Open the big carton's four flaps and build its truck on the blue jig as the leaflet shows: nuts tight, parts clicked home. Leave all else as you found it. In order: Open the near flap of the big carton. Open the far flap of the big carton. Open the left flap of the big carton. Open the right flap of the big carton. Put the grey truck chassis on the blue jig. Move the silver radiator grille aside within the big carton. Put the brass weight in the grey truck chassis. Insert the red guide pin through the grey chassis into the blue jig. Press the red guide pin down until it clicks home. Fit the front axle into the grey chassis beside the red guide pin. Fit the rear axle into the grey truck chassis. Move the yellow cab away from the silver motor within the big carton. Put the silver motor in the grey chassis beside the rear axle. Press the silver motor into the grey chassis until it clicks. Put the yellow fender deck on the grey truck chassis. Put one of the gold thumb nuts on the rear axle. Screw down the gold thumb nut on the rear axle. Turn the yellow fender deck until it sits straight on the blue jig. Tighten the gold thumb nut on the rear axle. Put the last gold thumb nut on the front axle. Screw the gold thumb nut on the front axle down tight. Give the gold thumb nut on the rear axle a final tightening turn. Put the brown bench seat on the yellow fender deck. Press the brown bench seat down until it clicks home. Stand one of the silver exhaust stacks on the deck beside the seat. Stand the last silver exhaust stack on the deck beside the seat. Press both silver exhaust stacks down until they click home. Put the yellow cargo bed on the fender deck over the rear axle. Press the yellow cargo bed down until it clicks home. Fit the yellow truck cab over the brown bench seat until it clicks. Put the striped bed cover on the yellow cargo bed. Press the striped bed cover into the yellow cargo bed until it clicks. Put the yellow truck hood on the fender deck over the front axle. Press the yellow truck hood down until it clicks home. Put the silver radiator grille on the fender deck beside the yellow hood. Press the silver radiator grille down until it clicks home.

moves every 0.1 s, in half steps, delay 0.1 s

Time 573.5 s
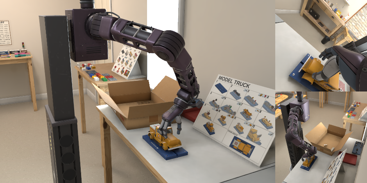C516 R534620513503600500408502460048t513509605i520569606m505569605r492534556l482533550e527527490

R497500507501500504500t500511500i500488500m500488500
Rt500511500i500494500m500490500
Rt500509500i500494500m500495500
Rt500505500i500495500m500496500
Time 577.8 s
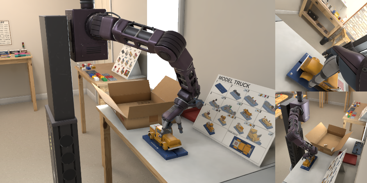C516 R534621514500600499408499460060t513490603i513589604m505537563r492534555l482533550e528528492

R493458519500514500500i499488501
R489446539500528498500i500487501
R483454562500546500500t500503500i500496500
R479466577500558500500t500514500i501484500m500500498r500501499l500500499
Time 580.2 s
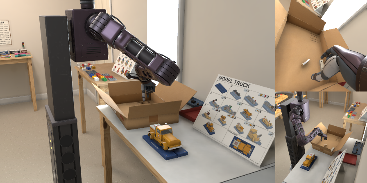C516 R511609602499600499539501592038t513505605i513574606m505537562r492534556l482533550e528556515

R487574541500532498500e458558550
R491578520500516498500e466538526
R495574509e473528511
R496558503e478520504
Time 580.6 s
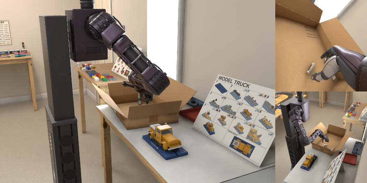C516 R509624609500600500557501582038t513505605i513574606m505537562r492534556l482533550e519569526

R498532500e488510500
Re496502501
hold
hold
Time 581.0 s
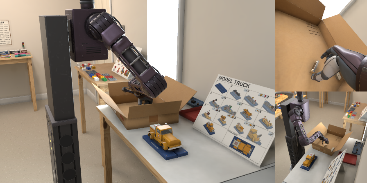C516 R509630609500600500556500583038t513505605i513574606m505537562r492534556l482533550e516571527

hold
R498516502
R499530504
R499532504
R500522502
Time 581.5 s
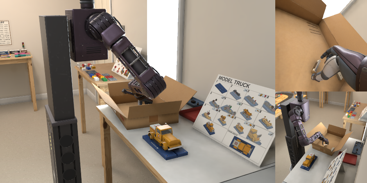C516 R509633609500600500556500583038t513505605i513574606m505537562r492534556l482533550e515572527

R500512500
R498504500
hold
hold
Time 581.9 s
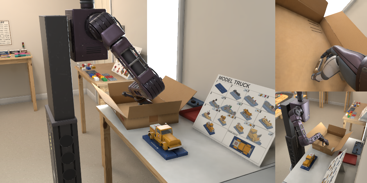C516 R509636610500600500556500583038t513505605i513574606m505537562r492534556l482533550e514573527

Rt500503500i500496500
hold
Rt500503500
Rt500503500i500496500
Rt500503500i500496500
Ri500496500
Rt500503500i500495500
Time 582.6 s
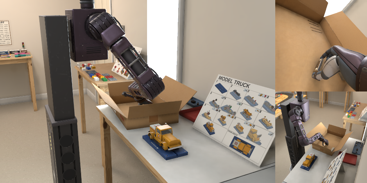C516 R509636609500600500556500583031t513509605i513568606m505537562r492534556l482533550e514573527

Rt500504500i500495500
Ri500494500
Ri500496499
Rt500508499i501491498m500500498r500500498l501500498
Rt501514498i502487497m500500497
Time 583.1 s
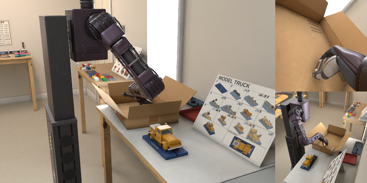C516 R509636609500600500556500583027t513510605i513564606m505537562r492534556l482533550e514573527

Rr500500497
Rt501515498i501486498m500500497l501500498
Rm500500497r500500498
Rr500500498l500500498
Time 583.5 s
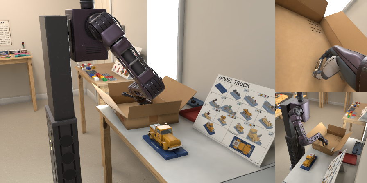C516 R509636609500600500556500583026t513511605i513563605m505537559r492534553l483533548e514573527

hold
Ri502486497m500500497r500500498l500500498
R498482502
R498452502r500500498l500501498
